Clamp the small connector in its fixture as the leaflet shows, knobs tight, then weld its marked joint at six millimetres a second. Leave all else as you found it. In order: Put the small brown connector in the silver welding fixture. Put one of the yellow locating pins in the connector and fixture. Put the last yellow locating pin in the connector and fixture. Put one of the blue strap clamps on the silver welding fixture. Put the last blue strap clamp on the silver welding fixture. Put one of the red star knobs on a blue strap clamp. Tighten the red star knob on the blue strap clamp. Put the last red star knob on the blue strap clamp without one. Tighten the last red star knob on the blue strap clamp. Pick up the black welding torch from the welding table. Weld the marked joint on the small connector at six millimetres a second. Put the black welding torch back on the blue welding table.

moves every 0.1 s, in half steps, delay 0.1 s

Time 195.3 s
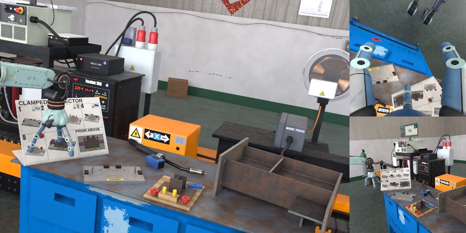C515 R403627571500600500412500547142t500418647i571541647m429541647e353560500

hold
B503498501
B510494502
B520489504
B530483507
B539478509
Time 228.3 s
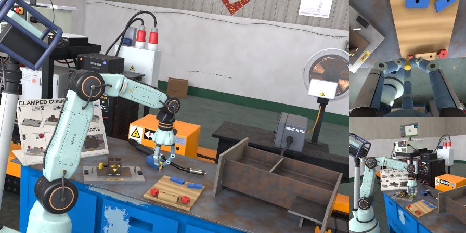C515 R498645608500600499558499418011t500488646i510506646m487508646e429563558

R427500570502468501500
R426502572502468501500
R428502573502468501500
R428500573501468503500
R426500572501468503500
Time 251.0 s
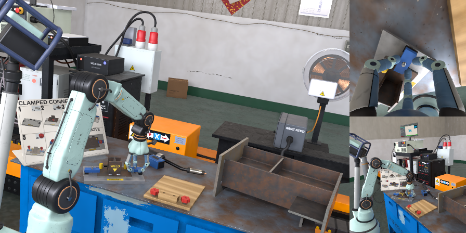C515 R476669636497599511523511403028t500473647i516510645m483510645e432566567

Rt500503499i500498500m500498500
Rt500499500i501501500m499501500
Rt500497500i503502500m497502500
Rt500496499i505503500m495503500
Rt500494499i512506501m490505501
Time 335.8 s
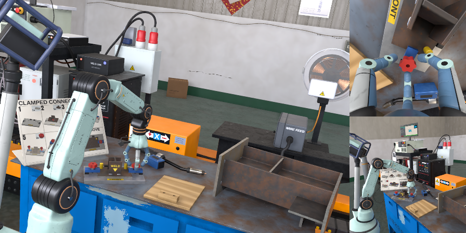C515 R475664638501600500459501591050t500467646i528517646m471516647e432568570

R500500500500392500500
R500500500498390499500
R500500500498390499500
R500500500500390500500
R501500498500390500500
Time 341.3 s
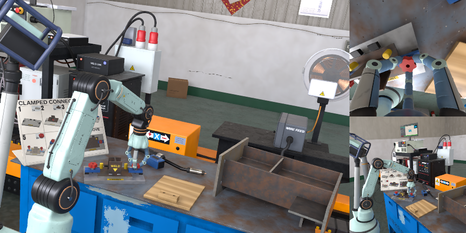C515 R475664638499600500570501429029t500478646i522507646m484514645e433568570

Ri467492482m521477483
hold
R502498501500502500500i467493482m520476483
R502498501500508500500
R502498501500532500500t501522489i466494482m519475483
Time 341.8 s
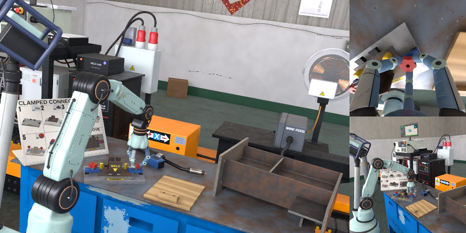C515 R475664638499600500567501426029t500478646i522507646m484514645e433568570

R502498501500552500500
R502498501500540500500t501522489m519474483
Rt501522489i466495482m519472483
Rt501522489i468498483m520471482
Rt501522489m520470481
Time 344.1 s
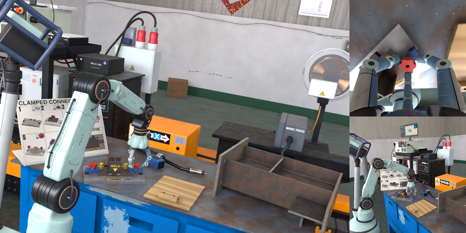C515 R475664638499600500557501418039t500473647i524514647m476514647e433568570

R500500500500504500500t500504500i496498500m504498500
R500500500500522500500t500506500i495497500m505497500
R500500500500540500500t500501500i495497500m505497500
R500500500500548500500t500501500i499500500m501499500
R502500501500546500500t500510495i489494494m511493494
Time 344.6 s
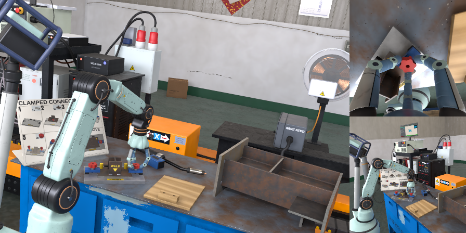C515 R475664638499600501534501406033t500476647i521512647m479513648e433568570

R500500500500530500500t500519491i478489488m521486487
R500500500t500519491i478489488m522485487
Rt500519491i477489487m521484486
Rt500521490i474488485m523482485
Rt500523488i472487483m526481482
hold
R501496498m525480482
hold
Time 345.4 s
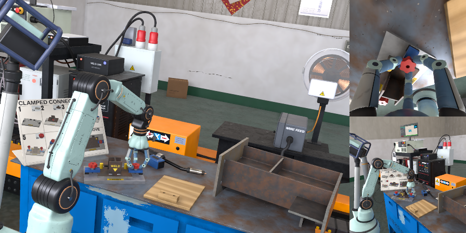C515 R475665638499600501522501402029t500478646i520510646m481513646e433568570

hold
R501496498500524500500
R501496498500548500500
R501496498500556500500i471489483m524479482
R503496499500554500500i469492483m521476483
R500496500500536500500
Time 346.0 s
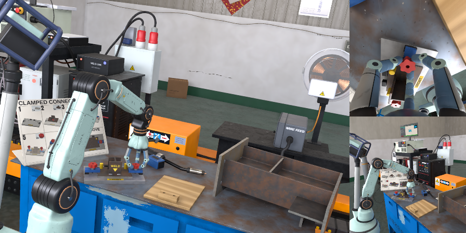C515 R476665638499600501483501402028t500478646i521504645m485518646e433568570

Ri469497484m519471482
Ri469499484m518469482
hold
R498496499500506500500i468501484m517467481
R498496499500526500500
R500496500500542500500t501523488i468503484m516466481
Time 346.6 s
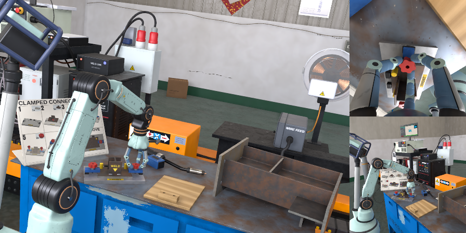C515 R476665638499600502478501403028t500478646i521504645m485518646e433568570

R498496499500532500500t501523488i468504484m516464481
R497496501500516500500t501523488i468506484m515463480
hold
Rt501523488i467508485
Rt501518492i474504489m513471486
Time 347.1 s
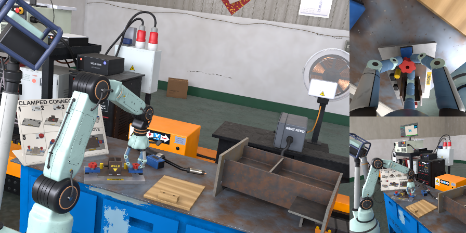C515 R476665638499600502462501408029t500478646i520503645m485519646e433568570

Rt500506498i492500498m506491497
Rt500499500i501500500m499500500
Rt500497500i502502500m497501500
Rt500495500i503504500m494501500
Rt500489500i509509500m488502500
Rt500491500i508513500m488499500
Ri505511501m491497501
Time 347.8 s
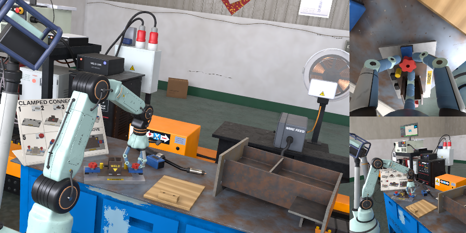C515 R475664638499600502460501408044t500470646i528508646m478521646e432567570

Ri501506501m495496501
Ri499502501
hold
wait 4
R500502500
hold
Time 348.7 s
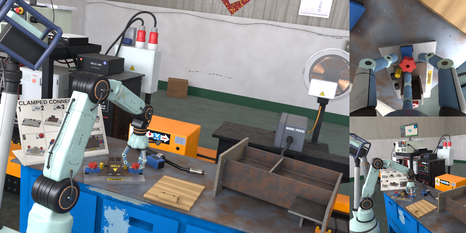C515 R475664638499600502460501408052t500466646i530517647m471517647e433568570

hold
hold
R500464500
R500428500
R499416497
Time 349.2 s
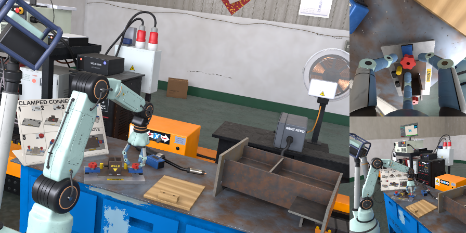C515 R475657638500600502460502408052t500466646i530517647m471517647e431566568

R501416498
R500416500
R500422500
R500454500
R500484500
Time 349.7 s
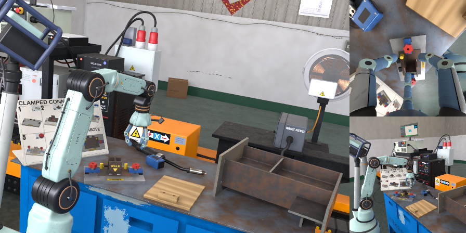C515 R475637638500600502460502408052t500466646i530517647m471517647e429565564

hold
hold
E509502
E533508
E565517
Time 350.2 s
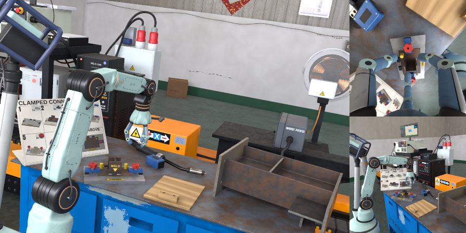C515 R475637638499600502460501408052t500466646i530517647m471517647e429565564

E593524
E605527
E595524
E567517
hold
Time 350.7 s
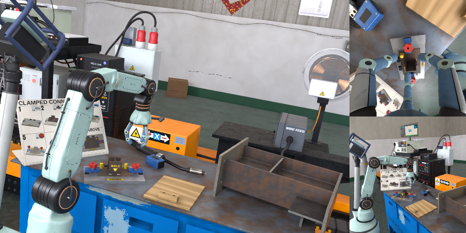C515 R475637638499600502460501408052t500466646i530517647m471517647e429565564

hold
hold
hold
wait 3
R500496500
R500486500e501488502
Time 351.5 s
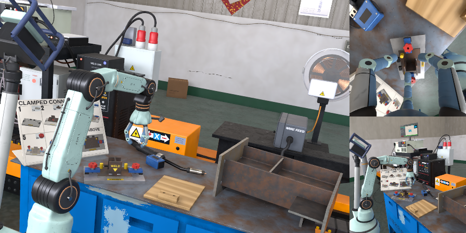C515 R475637638499600502460501408052t500466646i530517647m471517647e429565564

R500472500e500472500
R501462502e500462500
R501454502e500460500
R500450500e500460500
R500452500e500460500
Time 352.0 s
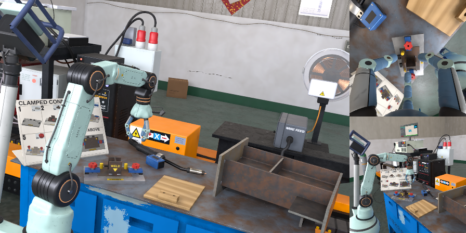C515 R475625638499600502460501408052t500466646i530517647m471517647e429555564

R501460502e501462502
R501460502e500460500
R501458502e500458500
R500456500e500456500
R500456500e500456500
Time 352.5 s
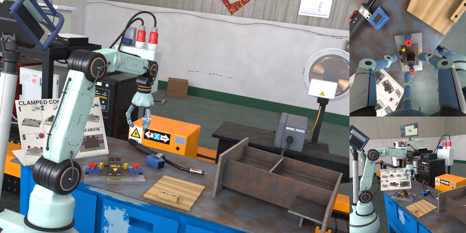C515 R475615638499600502460501408052t500466646i530517647m471517647e429544564

R500456500e499454498
R501458502e500452500
R501456502e500450500
R501456502e499448498
R500460500e499448498
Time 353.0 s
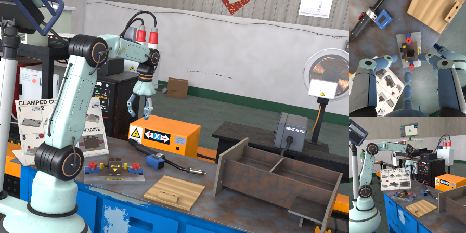C515 R476601638499600502460501408052t500466646i530517647m471517647e430531564

R500462500e499448498
R500470500e500450500
R500484500e501462502
R499496498e501480502
R498504496
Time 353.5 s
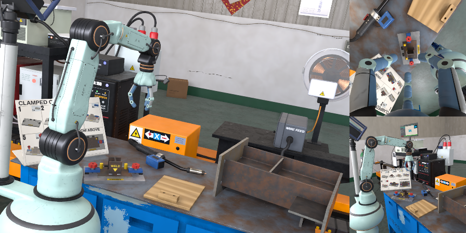C515 R476595639499600502460501408052t500466646i530517647m471517647e430520564

hold
hold
hold
hold
B500504501
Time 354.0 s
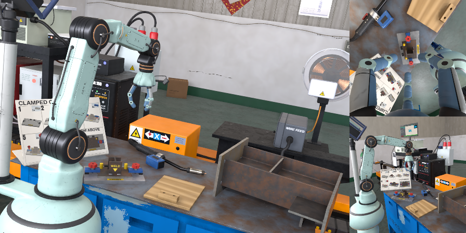C515 R475595638499600502460501408052t500466646i530517647m471517647e430520564

B499511502
R496498500499500498500 B499515503
B499512502
hold
hold
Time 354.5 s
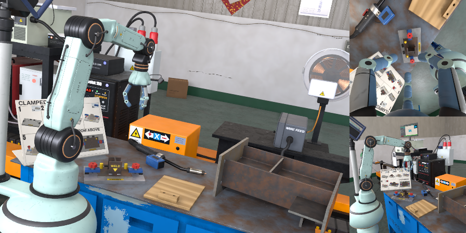C515 R469595640500600501461501408052t500466646i530517647m471517647e424520566

hold
hold
hold
hold
hold
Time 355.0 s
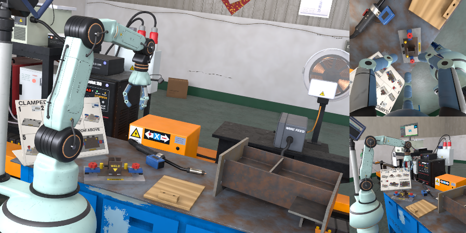C515 R470595640500600501461501408052t500466646i530517647m471517647e425520566

hold
hold
hold
R500500500t500496502i503502501m497502501
Rt500483504i514509503m485508503
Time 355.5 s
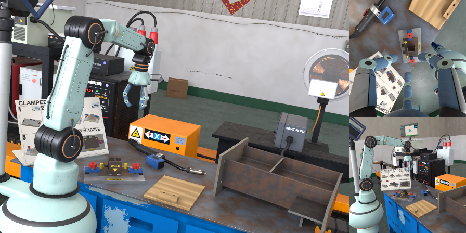C515 R470595640500600501461501408053t500465647i530517647m470518647e425520566

Rt500466504i529517503m471517503
Rt500461499i535520499m465520499
Rt500470497i529517497m471516497
Rt500483496
Rt500492498i507504498m493504498
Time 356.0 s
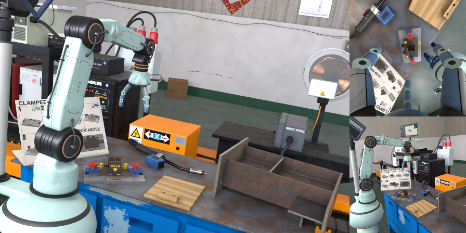C515 R470595640500600501461501408142t500421648i569540648m431540648e425520566

hold
hold
R502518523500474500500t500502500i498499500m502499500
R503536547500446500500t500506502i495497502m505497502
R504546560500436500500t500514504i484491505m516491505
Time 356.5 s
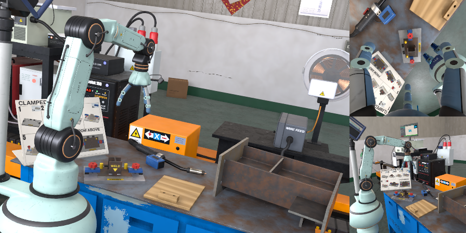C515 R470599644500600501480501402142t500420647i569540648m431540647e427522570

R506546559502436499500t500504499i498499499m503498499
R506544555502436499500t500500498i501500498
R503544554502436499500t500502497i500500496m500500496
R503542554502436499500t500501499i500500498m500500498
R504544556502436499500t500504499i494497499m503498499
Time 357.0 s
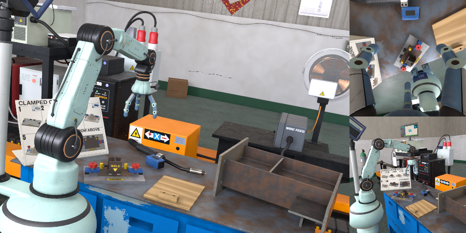C515 R472611660499600501540501408127t500428647i562536647m438535647e433528585

R505546557500436500500t500504500m504498500
R504544556500438500500i496498500m505497500
R504544556502436499500t500503500i496497500m505497500
R504544556502436499500t500508500i496497500m505497500
R504544556502436499500t500508500i496497500m505497500
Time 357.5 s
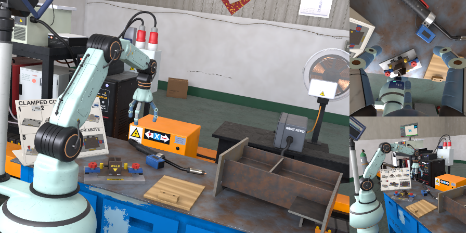C515 R474623675499600500585500448114t500434647i556532647m444532646e438539599

R505544557502436499500t500508500i496498500m505497500
R504544556502436499500t500506500i495498500m505497500
R504546556502436499500t500505500i495498500m505497500
R504544556502438499500t500505500i496498500m505497500
R503544556500436500500t500505500i496497500m505497500
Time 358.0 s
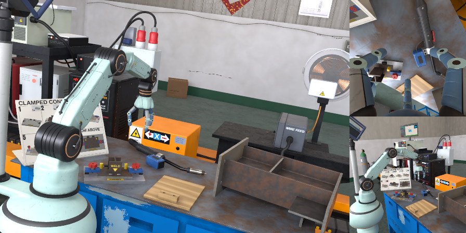C515 R475634689500600500600500500099t500443647i551530647m451528646e442553613

R504544556500436500500t500501500i496497500m505498500
R504546556502436499500t500505500i496497500m505497500
R504544556502438499500t500506500i495498500m504498500
R504544556502440499500t500507500i495498500m504497500
R504540547502456499500i495498500m503498500
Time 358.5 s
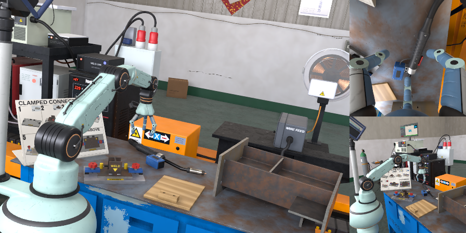C515 R477648706500600500579500561083t500452647i544526647m458524646e445575626

R506532537500474500500i496497500
R508528531500482500500t500505500i494496500m507496500
R506524526502486499500t500501500i500499500m501500500e508620525
R502514514502492499500i499500500e504586513
Re502536504
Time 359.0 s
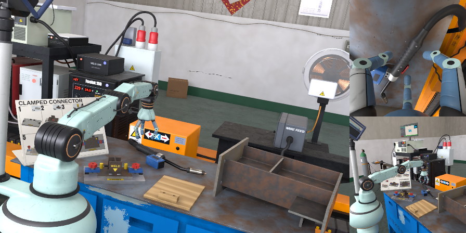C515 R478655713500600500567500574074t500455647i540523647m462522646e447601633

hold
hold
hold
hold
R501500497e503514501
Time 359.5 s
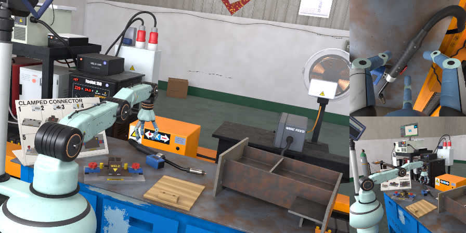C515 R479654713500600500567500574075t500454647i539523647m461523646e447602633

Re503532501 B501500500
R498500496 B502500500
hold
R499502498 B502500500
hold
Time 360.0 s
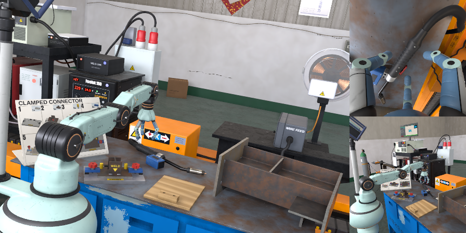C515 R479654713500600500567499574075t500454647i539523647m461523646e447609634

hold
R500500500
hold
hold
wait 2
R501500502
